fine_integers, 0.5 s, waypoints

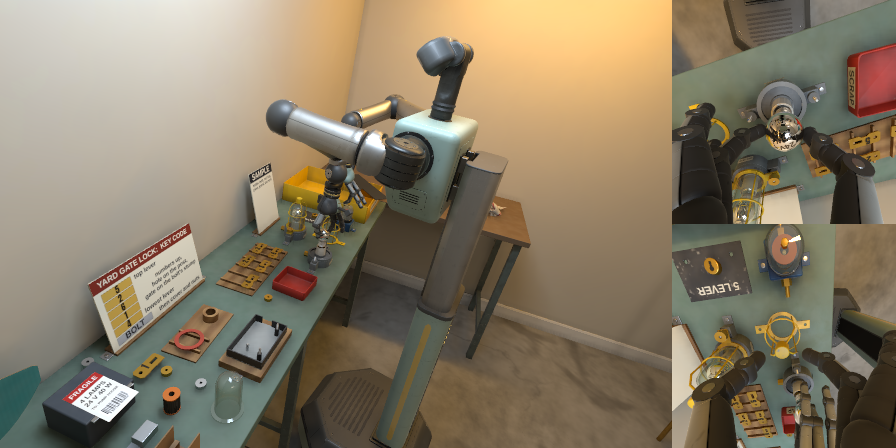R 400 -182 182, -1 0 -100, -99 -11 1, 42, tips 0 -31 145, 23 103 129, 0 29 146, -23 103 129. L 350 9 128, 1 5 -100, 21 98 5, 40, tips 0 30 145, 23 -82 143, 0 -28 147, -23 -82 143. Base. Camera -190 1159 824, 35 -82 -46, -87 -47 16
40036,-18154,18191,23384,-20924,-128,4182,0,-3092,14469,2303,10293,12869,0,2860,14641,-2303,10292,12870,35020,937,12754,3240,31210,779,4004,0,2978,14470,2303,-8227,14299,0,-2796,14688,-2303,-8202,14300,0,0,0

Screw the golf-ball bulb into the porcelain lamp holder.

40027,-18205,18195,23384,-20987,-134,4246,0,-3142,14532,2303,10361,12891,0,2962,14638,-2303,10235,12901,34986,915,11566,3244,31195,681,2428,0,2578,14371,2303,-8494,14138,0,-2061,14544,-2303,-8596,14109,-7,8,0
